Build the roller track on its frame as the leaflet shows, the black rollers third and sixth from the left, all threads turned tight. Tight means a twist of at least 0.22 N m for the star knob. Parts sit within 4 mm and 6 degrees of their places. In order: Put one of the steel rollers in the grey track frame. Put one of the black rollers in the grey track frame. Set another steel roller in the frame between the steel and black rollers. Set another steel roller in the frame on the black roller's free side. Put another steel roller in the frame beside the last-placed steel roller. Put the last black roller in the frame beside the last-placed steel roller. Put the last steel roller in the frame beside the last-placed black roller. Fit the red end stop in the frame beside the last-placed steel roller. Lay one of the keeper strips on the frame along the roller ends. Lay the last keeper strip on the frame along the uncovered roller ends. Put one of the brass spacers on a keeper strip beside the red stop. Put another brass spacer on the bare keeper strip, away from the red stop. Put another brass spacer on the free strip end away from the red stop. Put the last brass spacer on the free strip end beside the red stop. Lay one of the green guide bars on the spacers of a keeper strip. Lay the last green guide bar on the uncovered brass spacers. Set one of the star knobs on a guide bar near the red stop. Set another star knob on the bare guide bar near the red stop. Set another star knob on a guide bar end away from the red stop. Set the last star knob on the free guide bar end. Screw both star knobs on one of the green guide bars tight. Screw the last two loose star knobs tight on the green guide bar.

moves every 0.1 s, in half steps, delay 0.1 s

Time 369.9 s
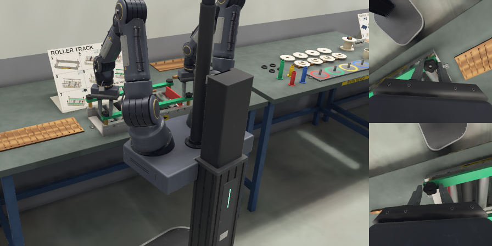C530 R519722703500600500407500463035e553599674 L429723646499600500400499507033e460601611

hold
R500500498502508502500 L500498498500508498495
R500500498502544502495 L502498498500546498500
R500500498500584500500 L502498498500586500500
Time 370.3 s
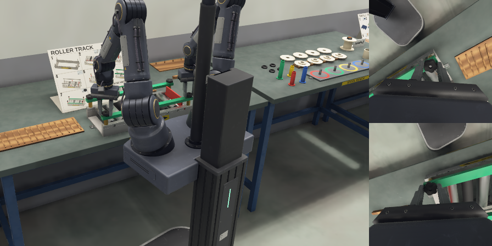C530 R519722703500600500403500477033e552599674 L429723646499600500403500523032e458601610

R500500498500602500500 L500498498500602498500
R500500498500608500500 L500498498500606498500
R500500498500604500500e480496491 L500498498500604500500
R500500498500608500500 L500498498500606500500
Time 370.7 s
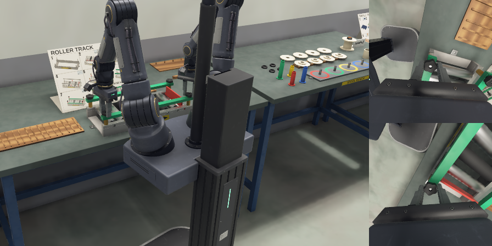C530 R519722703500600500415500552033e550598672 L429723646500600500447500585032e451601605

R500500498500608500500 L500498498500608498500
R500500498500604500500 L502498498500604498500
R500500498500606500500e472496489 L502498498500604500500
R500500498500608500500 L502498498500606500500
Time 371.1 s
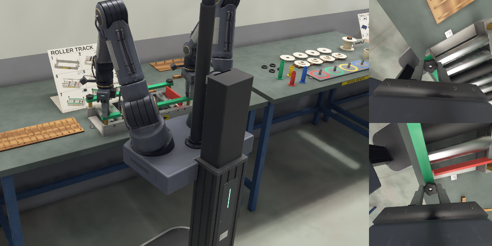C530 R519722703500600500471500596033e547598671 L429723646500600500515500599032e445602601

R500500498500604500500 L500498498500604500500
R500500498500606500500 L502498498500606500500
R500500498500608500500e458498483 L502498498500608500500
R500500498500606500500 L502498498500608500500
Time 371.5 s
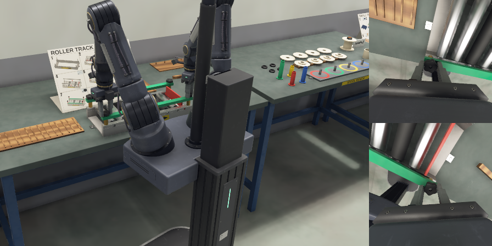C530 R519722703500600500557500582033e538597667 L429723646500600500587500549032e437603597

R500500498500606500500 L500498498500606500500
R500500498500606500500 L502498498500606500500
R500500498500606500500 L502498498500606500500
R500500498500604500500e443508478 L502498498500604500500
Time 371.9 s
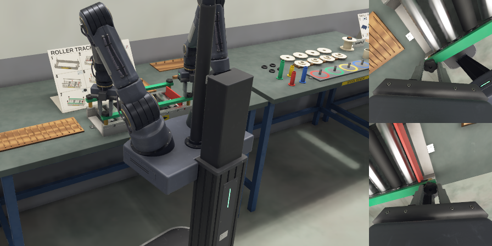C530 R519722703500600500599500516033e529597663 L429723646500600500596500471032e432605594

R500500498500606500500 L502498498500606500500
R500500498500606500500 L502498498500606500500
R500500498500604500500 L502498498500606500500
R502500498500606500500 L502498498500608500500
